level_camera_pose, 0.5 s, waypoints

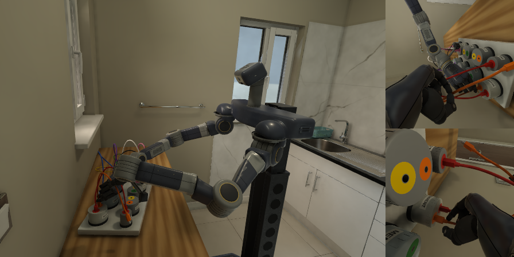R -373 557 828, -81 54 -23, 27 0 -96, 4, tips 14 34 124, 16 62 125, 6 44 69, -10 41 62, -21 40 56. L -276 431 734, -72 64 25, -33 0 -95, 0, tips 18 -38 108, 19 -52 109, 7 -45 62, -10 -44 56, -22 -42 51. Base. Camera 1504, 2 26 97, 100 -6 0
R407639457419554477527500404004t500500500i500500500m500500500r500500500l500500500 L431608434428564525467500405000t500500500i500500500m500500500r500500500l500500500 B500500500

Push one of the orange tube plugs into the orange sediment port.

R407637456419554477527500404012t501494501i500504501m500500504r500500503l500499503 Lt502485490i503514490
